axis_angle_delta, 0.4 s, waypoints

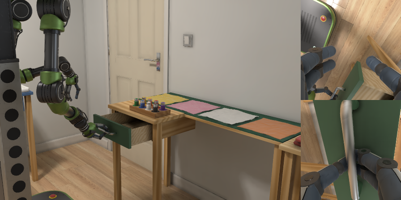R 414 -99 691, 96 -2 -29, 29 0 96, 0, tips 0 -3 142, 12 0 145, -12 2 144. L 361 200 853, 0 0 -100, 94 34 0, 45, tips 0 32 146, 12 -30 147, -12 -30 147. Base. Camera -573 -1664 1337, 63 74 -24, 76 -65 0

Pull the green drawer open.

right position: -3.3 0.1 0.2; rotation: 0.36 -0.63 0.68 0.2; thumb: 0.0 2.5 -1.6; index: 0.0 -2.1 -1.3; middle: 0.0 -1.7 -1.0
left position: -0.1 0.0 0.0; gripper: 4.6; thumb: 0.0 0.0 0.0; index: 0.0 0.0 0.0; middle: 0.0 0.0 0.0
base: 0.0 0.0 0.0
